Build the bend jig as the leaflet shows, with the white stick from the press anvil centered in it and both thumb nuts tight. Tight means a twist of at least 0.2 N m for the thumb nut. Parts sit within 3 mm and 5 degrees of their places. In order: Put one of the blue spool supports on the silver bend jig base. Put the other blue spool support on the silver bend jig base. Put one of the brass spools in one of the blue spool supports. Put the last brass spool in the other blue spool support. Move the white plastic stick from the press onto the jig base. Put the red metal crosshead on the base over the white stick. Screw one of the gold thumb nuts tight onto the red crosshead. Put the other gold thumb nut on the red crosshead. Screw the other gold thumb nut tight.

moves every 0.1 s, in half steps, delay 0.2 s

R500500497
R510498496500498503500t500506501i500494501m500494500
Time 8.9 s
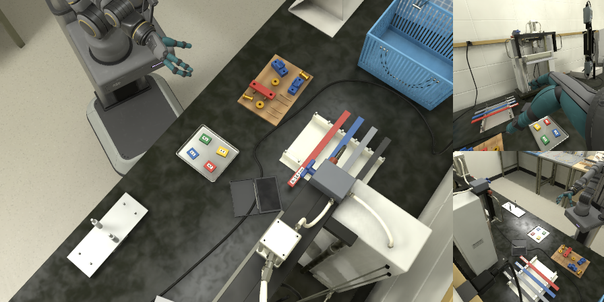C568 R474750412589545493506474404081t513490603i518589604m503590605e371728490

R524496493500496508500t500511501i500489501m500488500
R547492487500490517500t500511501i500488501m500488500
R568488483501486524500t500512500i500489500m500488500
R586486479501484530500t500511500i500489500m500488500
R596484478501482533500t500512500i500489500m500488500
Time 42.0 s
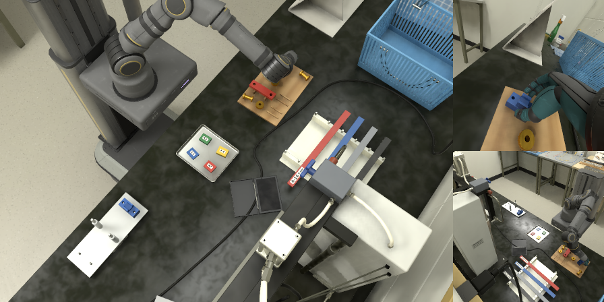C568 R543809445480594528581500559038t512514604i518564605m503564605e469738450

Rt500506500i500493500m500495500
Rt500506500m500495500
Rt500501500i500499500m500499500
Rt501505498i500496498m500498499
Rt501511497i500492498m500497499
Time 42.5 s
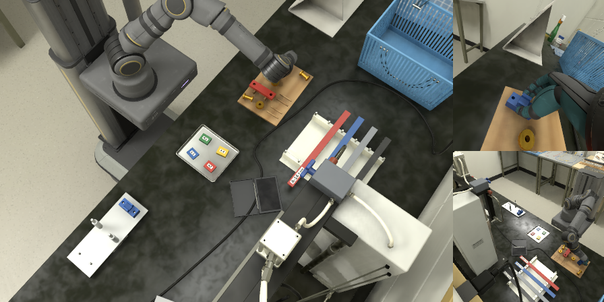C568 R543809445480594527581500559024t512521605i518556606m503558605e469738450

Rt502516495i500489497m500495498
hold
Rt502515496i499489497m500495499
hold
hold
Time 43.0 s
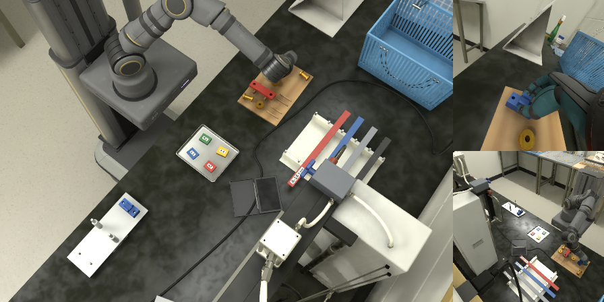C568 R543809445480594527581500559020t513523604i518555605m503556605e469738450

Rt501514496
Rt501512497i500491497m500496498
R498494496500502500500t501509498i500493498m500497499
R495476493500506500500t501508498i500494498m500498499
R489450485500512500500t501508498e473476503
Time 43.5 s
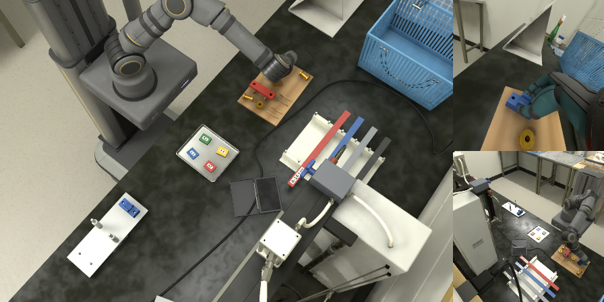C568 R543809445480594528581500559019t512523604i518555605m503555605e469738450

R479420472500520500500e454460500
R469398457500530500500e435448495
R454398439500538500500t501510498e420440486
R443412422500544500500t501511497i499493498m501497499e410440478
R434440411500548500500e409444469
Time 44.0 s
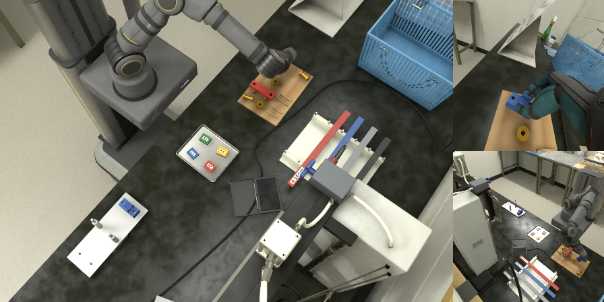C568 R541799442483594529586500551020t512522604i518554605m503556605e463733450

R428462402500550500500e406450462
R424482400501550502500
R424492398501550502500t502511497i500492498
R424500400501548502500e367474383
R429504404501546502500
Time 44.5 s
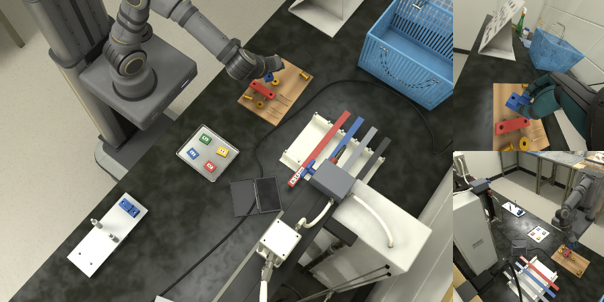C568 R529786425494594533598499521020t512523604i518555605m504556605e445722445

R431502405500546500500
R431496404499548498500
R429494400499548498500
R426496399497550499500
R424498398498550501500
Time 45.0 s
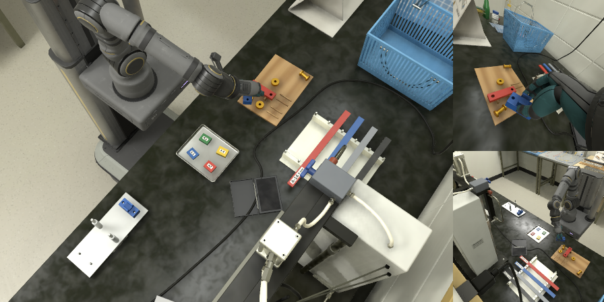C568 R514787406504594534599500488020t513523604i518555605m504556605e420719425

R424498398498550501500
R424498398500550500500t501510498i499493498
R424500400500550500500
R424500400501552502500
R424500400501552502500
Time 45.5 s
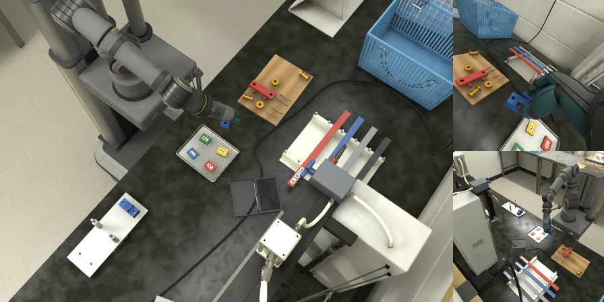C568 R499786387516594530589499455020t513523604i518555605m504556605e407721426

R424500398499552503500t501509498
R424500398498550501500
R424500398498550501500i500494499
R426498399500550500500t501508498
R426500399500552500500
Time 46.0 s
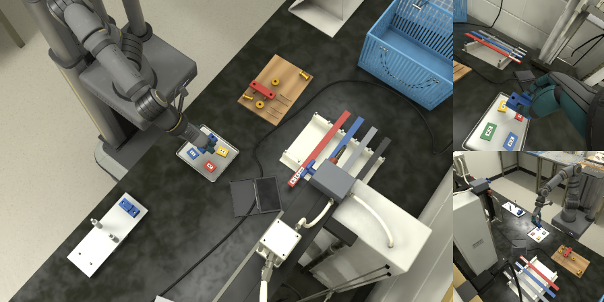C568 R484786367525594523568500427020t513523604i517555605m504556605e405721431

R426500399500552500500t501507498
R426500399498552501500t501506499i500495499m499498499
R426500399499550503500i500496499e554492488
R428502402501550502500t501506499e576492485
R429498406501548502500t501505499e625496488
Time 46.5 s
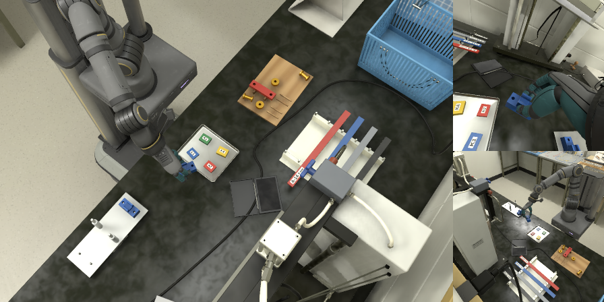C568 R469786347532594513539500408020t513522604i518555606m504555605e411720431

R432496407498546501500e652506483
R432494403496548502500i500497499m500499500e649520467
R431500399496548502500e623532447
R428502398498550501500e595540433
R426504399500550500500i499496499e577546426
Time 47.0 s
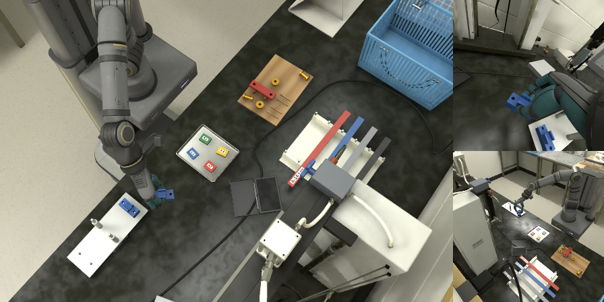C568 R455786328534594503507501400021t513522605i518555606m503555605e433720428

R427502401500552500500t501508499i499495499m501497499e562552421
R427502401500552500500e552558417
R429500400498552501500e542564415
R430508402498550501500t500506498e530570413
R433520405498550501500t500504499i500496499m500498499e521574413
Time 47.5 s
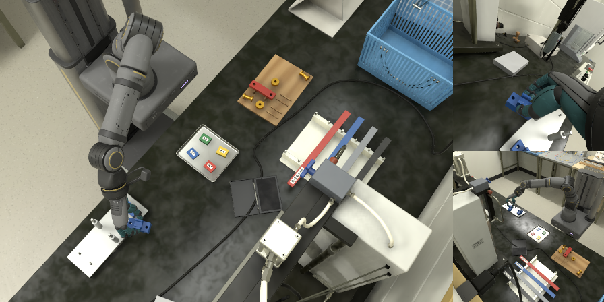C568 R440786308532594491472501404021t513522605i517555606m504555605e449729413

R440536417497544499500t500503499i500497499m500499500e512572421
R455546436497536499500
R469544459498524501500
R484528478498514501500t500506499i500497499
Ri500496499m500498499
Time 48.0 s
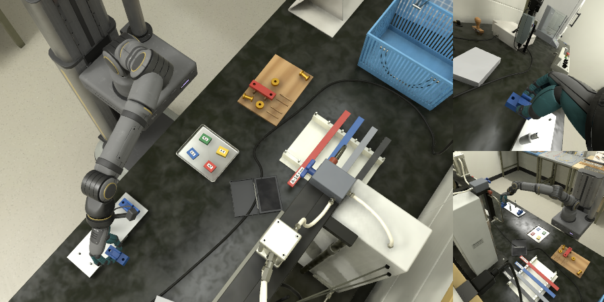C568 R427791290528594482444501417021t513521605i518555606m504555605e453743396

Rt501507499
Rt501506499
hold
Rt501505499
hold
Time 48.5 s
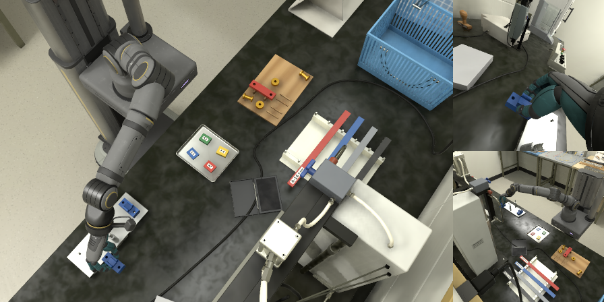C568 R424795288527594479439500421021t512522605i518555605m504555605e453746393

hold
R503498501
hold
hold
hold
hold
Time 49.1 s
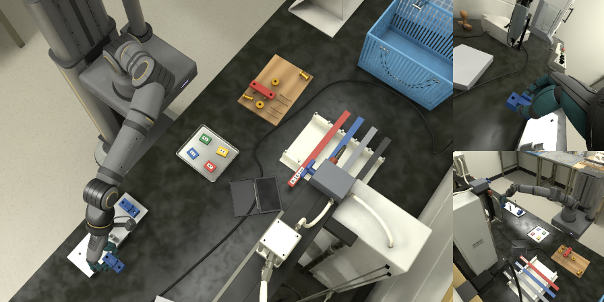C568 R425795288527594479439500421021t513522605i518555605m504555605e454746393

B493496500
B479490499
B466484499
B460480499
B462481499
B471486500
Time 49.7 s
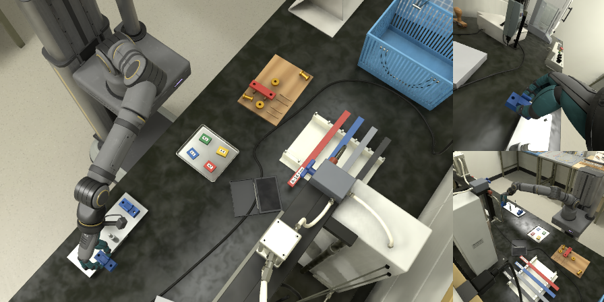C568 R416795290526594479439500421021t513522605i518555605m504555605e445746395

B486493500
hold
hold
hold
hold
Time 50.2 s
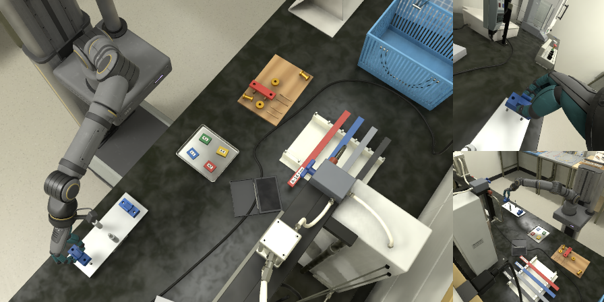C568 R402795292527594479439500421021t513522605i518555605m504555605e432746398

hold
hold
R502514499
R503528497
R503538497
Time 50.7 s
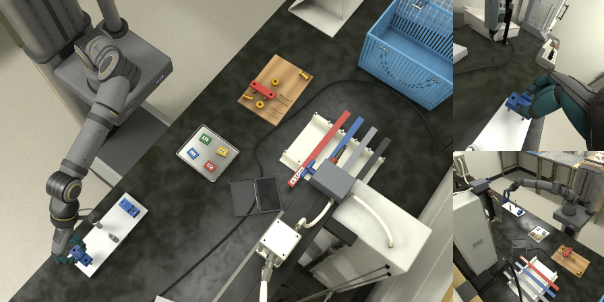C568 R403795292527594479439500421021t513522605i518555605m504555605e432746398

R501538497
R500528500
hold
R500506500
hold
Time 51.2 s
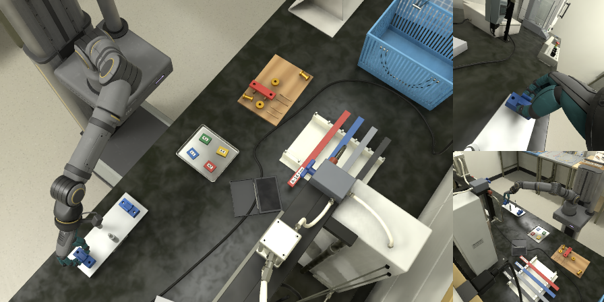C568 R403801292527594479439500421021t513522605i518555605m504555605e432747397

hold
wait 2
R498502501
R494506502503502501500
R492510501
R492512501
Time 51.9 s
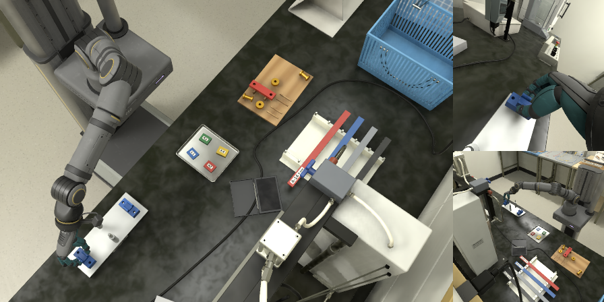C568 R403802292527594479439500421021t513522605i518555605m504555605e432748396

R494512501
R496512502502500499500
R496516502
R498518501t499506499
R500520500
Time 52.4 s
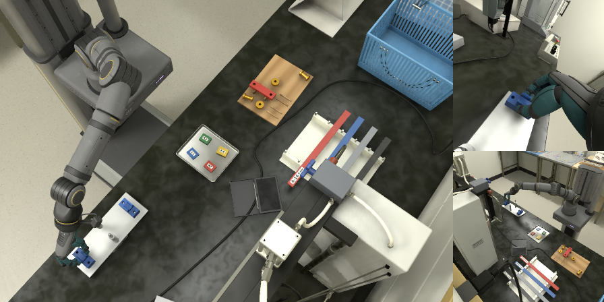C568 R402804292526594480438501422021t514522605i518554605m504555605e432748396

R500500500t498508498
hold
hold
hold
Rm500497499
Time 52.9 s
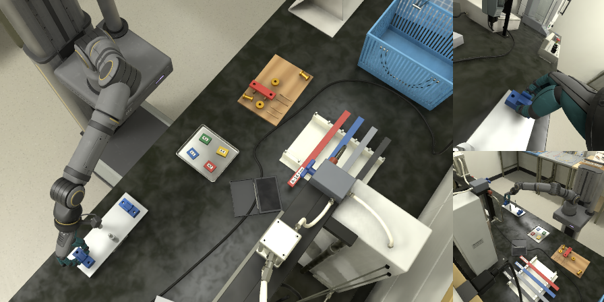C568 R401805292526594481438501422021t513521605i518554605m504556605e431748396

hold
R502498499t500508498i500496499
R502490499
R502480499500502500500
R502478499
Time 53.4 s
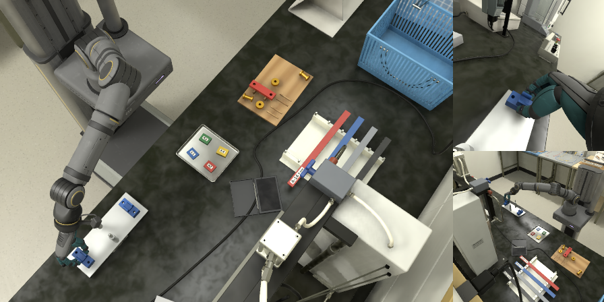C568 R401805292526595481438501422021t512522605i518554605m504556605e431748396

R500482500t500509498i500495499m500496499
hold
hold
Rt501508499i500496499
Rt501507499
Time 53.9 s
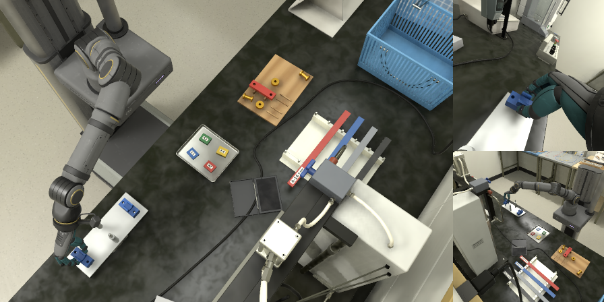C568 R401802292526594480437501422021t512522605i518554606m504556605e432748396

Ri500497499
Rt500506499i499498499m500497499
Rt500505499m500498499
Rt500504499
Ri500498500
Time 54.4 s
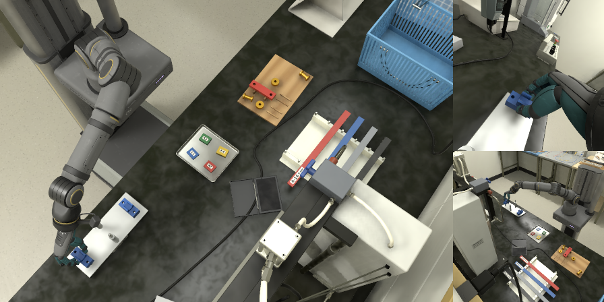C568 R401802292526595480437501422021t512521605i518554605m504556605e432748396

Rt500506499
Rt500509498i500496499m500497499
R501504502t500508498
R500508500t500507498
R498512501501502497500i500497499
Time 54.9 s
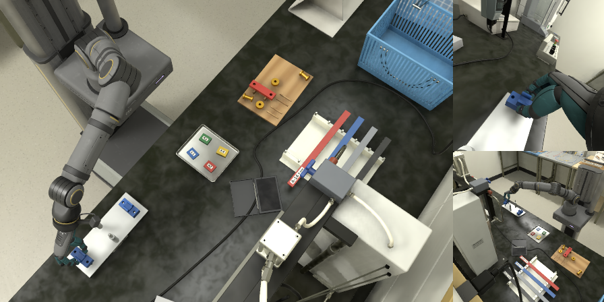C568 R401802292526595480437501422021t512522605i518554606m504556605e432748396

R498514501t501508498i500496499
R498514501501502497500t501510498i500495499m500496499
R500514500501502497500t501511497i500494498
R498514501501502497500i500493498
R498514501501502497500t501510498i500494499
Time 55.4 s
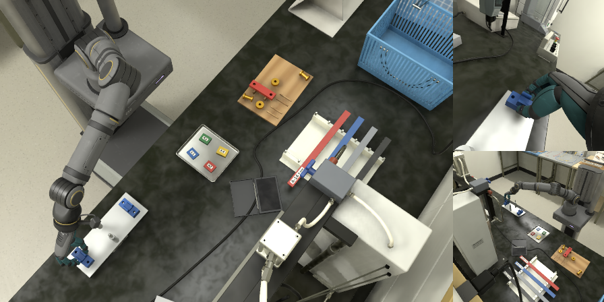C568 R401804292527594481437502423021t512522604i518554605m503556605e431748396

R500516500
R500514500
R500514500t501509498i499495498
R501510502t500507499i499496499
Rt500505499i499497499m500497499
